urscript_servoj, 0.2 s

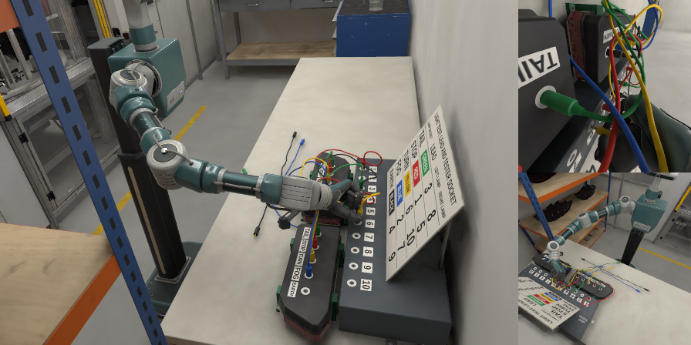R joints 66 46 -64 48 126 -49 -141, 759 -326 107, 83 0 -55, -7 99 -11, 1, tips 18 35 106, 18 57 108, 6 45 62, -10 44 55, -22 42 50. Torso joints 714. Base. Camera 780 -1138 788, -28 79 -55, 96 27 -10
servoj([1.1604, 0.8065, -1.1193, 0.8364, 2.1909, -0.8619, -2.4641])
rq_move(252)
set_thumb([0.018, 0.035, 0.106])
set_index([0.018, 0.057, 0.108])
set_middle([0.006, 0.045, 0.062])
set_ring([-0.010, 0.044, 0.055])
set_little([-0.022, 0.042, 0.050])
set_torso([0.714])
set_base([0.000, 0.000, 0.0000])

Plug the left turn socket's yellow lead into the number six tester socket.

servoj([1.1629, 0.8117, -1.1348, 0.8452, 2.1755, -0.8628, -2.4284])
rq_move(255)
set_thumb([0.020, 0.048, 0.100])
set_index([0.021, 0.045, 0.101])
set_middle([0.006, 0.045, 0.063])
set_little([-0.021, 0.041, 0.051])
set_base([0.000, 0.000, -0.0002])
